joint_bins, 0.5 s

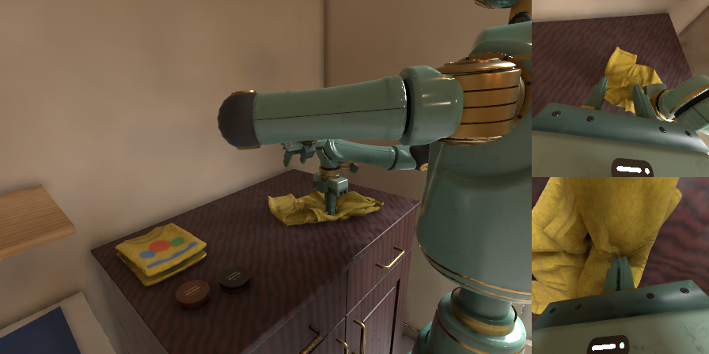R joints 42 4 -50 80 79 -130 19, 445 -30 24, -1 0 -100, -98 20 0, 3. L joints 90 38 -97 119 66 -74 -91, 500 76 214, 60 -28 -75, -42 -91 0, 44. Torso joints 442. Base. Camera -78 726 487, 69 -63 -35, -69 -72 -6

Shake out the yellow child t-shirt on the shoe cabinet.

131 134 130 145 151 105 151 11 128 128 128 128 128 128 128 102 128 128 128 128
